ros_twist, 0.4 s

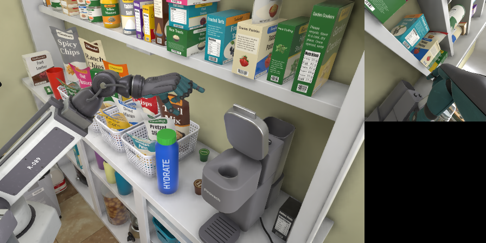R 194 -579 403, 3 -70 -71, 1 -71 71, 56, tips 15 -3 122, 15 98 120, 7 36 87, -9 31 79, -18 32 70. Camera -453 -564 753, 84 0 -55, 1 -100 1

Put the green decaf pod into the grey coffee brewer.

twist: {linear: {x: 0.044, y: 0.110, z: -0.205}, angular: {x: 1.23, y: -0.73, z: -0.01}}
gripper: {position: 0.056}
thumb: {thumb_x: 0.000, thumb_y: 0.000, thumb_z: 0.000}
index: {index_x: 0.000, index_y: 0.000, index_z: 0.000}
middle: {middle_x: 0.000, middle_y: 0.000, middle_z: 0.000}
ring: {ring_x: 0.000, ring_y: 0.000, ring_z: 0.000}
little: {little_x: 0.000, little_y: 0.000, little_z: 0.000}
